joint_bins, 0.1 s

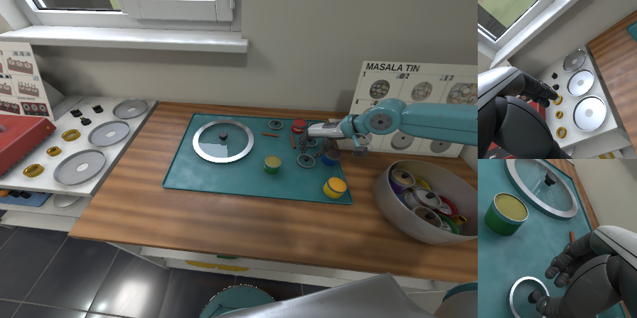R joints 114 75 -123 108 91 -31 -7, 502 -328 62, 3 2 -100, 80 60 4, 23, tips 15 28 124, 24 66 125, 6 66 125. L joints 35 105 18 112 106 -89 26, 387 416 398, 0 0 -100, -100 0 0, 96, tips 15 12 123, 21 -106 124, 4 -106 125. Torso joints 245. Base. Head -11 50. Camera 169 -15 494, 62 -13 -77, -20 -98 0

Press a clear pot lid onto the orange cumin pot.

124 126 127 127 126 132 129 62 128 128 128 128 128 128 128 128 128 128 128 128 128 128 128 128 255 128 128 128 128 128 128 128 128 128 128 128 128 128 128 128
